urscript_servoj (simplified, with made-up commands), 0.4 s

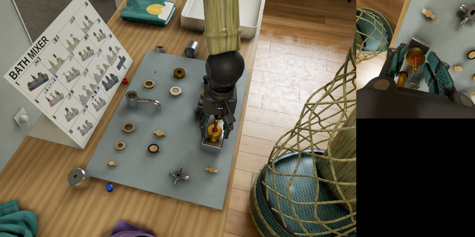R joints 118 6 29 117 -80 -29 19, 587 -24 91, 0 0 -100, 94 -35 0, 50. Torso joints 816. Camera 845 462 797, -18 -60 -78, -96 29 0
servoj([2.0613, 0.1071, 0.5100, 2.0348, -1.3929, -0.5024, 0.3277])
rq_move(141)
set_torso([0.816])

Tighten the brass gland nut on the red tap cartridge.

servoj([2.0247, 0.1673, 0.5656, 2.0352, -1.4528, -0.5803, -0.5006])
